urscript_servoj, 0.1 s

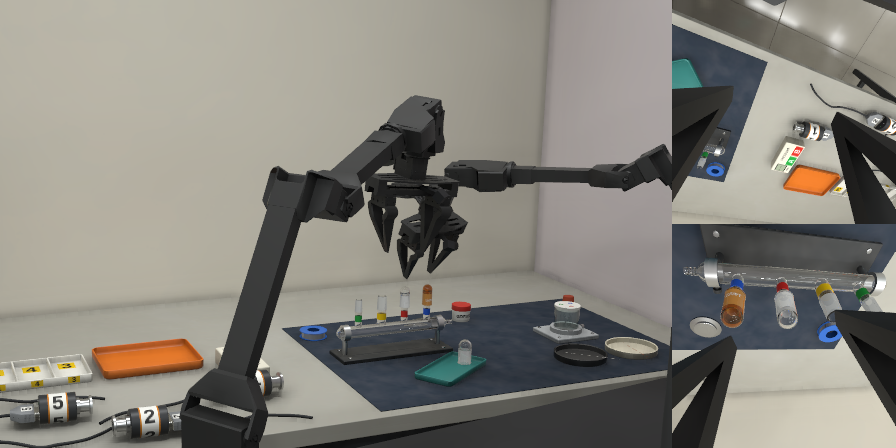R joints 36 33 61 -9 65 24, 547 -148 169, 37 10 -92, -25 97 1, 66. L joints 63 28 43 -6 112 62, 290 63 290, 7 9 -99, -2 100 9, 66. Camera -944 913 625, 84 -50 -20, -50 -86 2
servoj([0.6314, 0.5694, 1.0718, -0.1503, 1.1382, 0.4178]) # right
rq_move(0) # right
servoj([1.0998, 0.4902, 0.7475, -0.1055, 1.9514, 1.0759]) # left
rq_move(0) # left

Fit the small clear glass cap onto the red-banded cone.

servoj([0.6489, 0.4671, 1.1556, -0.1567, 1.1582, 0.4308]) # right
